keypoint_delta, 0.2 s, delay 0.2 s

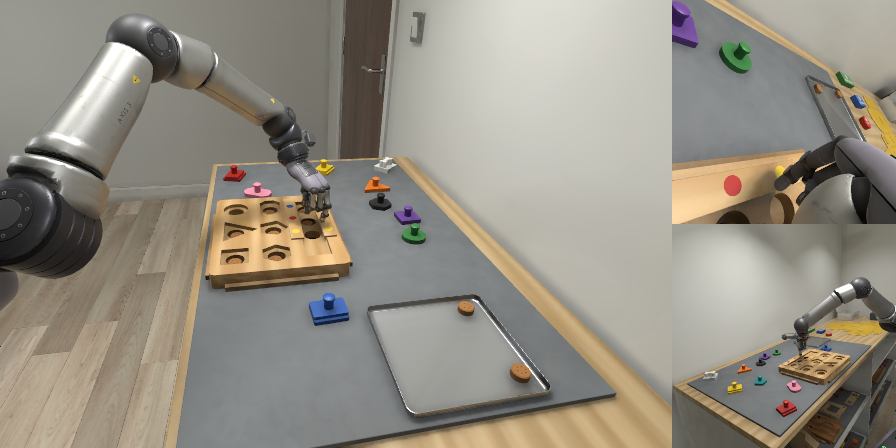R -32 388 749, 0 100 0, 71 0 -70, 20, tips 12 16 104, 13 62 105, 6 36 58, -9 34 52. Base. Camera 1250, 2 48 88, 100 -3 0

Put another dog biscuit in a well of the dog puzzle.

R568498413499500506502500496t500499500i500501500m500500503r500500503 B500500500
